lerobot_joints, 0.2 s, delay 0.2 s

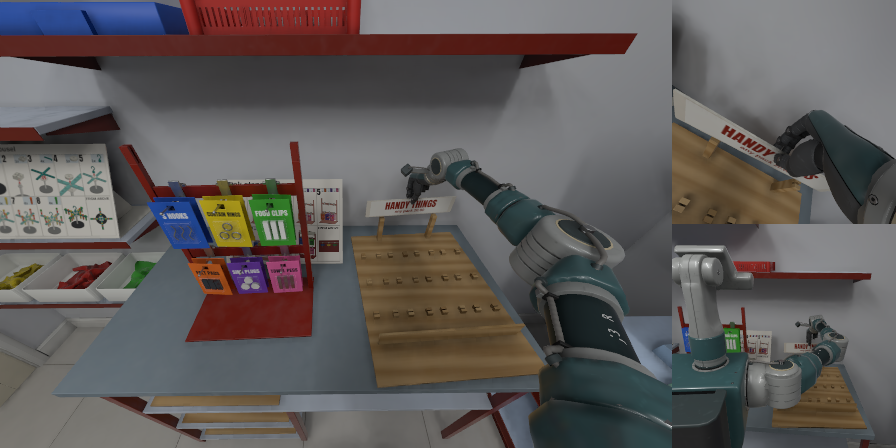R joints 85 44 -81 48 77 -50 10, 764 -390 197, 9 -1 -100, 99 -9 9, 0, tips 15 39 125, 24 52 126, 7 53 126, -10 40 61, -21 40 55. Torso joints 753. Base. Camera 140 -19 626, 77 -12 -63, -16 -99 0
{"j1.pos": 85.4, "j2.pos": 44.2, "j3.pos": -81.0, "j4.pos": 47.6, "j5.pos": 76.6, "j6.pos": -50.2, "j7.pos": 10.3, "grip.pos": 0, "thumb_x.pos": 15.2, "thumb_y.pos": 38.7, "thumb_z.pos": 124.6, "index_x.pos": 24.4, "index_y.pos": 52.1, "index_z.pos": 125.7, "middle_x.pos": 6.6, "middle_y.pos": 53.2, "middle_z.pos": 125.8, "ring_x.pos": -9.8, "ring_y.pos": 40.1, "ring_z.pos": 60.9, "little_x.pos": -21.0, "little_y.pos": 40.2, "little_z.pos": 55.2, "t1.pos": 753.1, "forward.pos": 0.0, "left.pos": 0.0, "turn_left.pos": 0.0}

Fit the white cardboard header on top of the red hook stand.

{"j1.pos": 86.7, "j2.pos": 44.3, "j3.pos": -80.5, "j4.pos": 47.7, "j5.pos": 76.5, "j6.pos": -51.9, "j7.pos": 10.1, "grip.pos": 0, "thumb_x.pos": 16.1, "thumb_y.pos": 46.6, "thumb_z.pos": 122.2, "index_x.pos": 23.1, "index_y.pos": 47.8, "index_z.pos": 124.0, "middle_x.pos": 6.2, "middle_y.pos": 49.5, "middle_z.pos": 124.1, "ring_x.pos": -9.8, "ring_y.pos": 41.1, "ring_z.pos": 59.1, "little_x.pos": -20.7, "little_y.pos": 40.3, "little_z.pos": 53.9, "t1.pos": 753.1, "forward.pos": -0.1, "left.pos": 0.1, "turn_left.pos": 0.0}
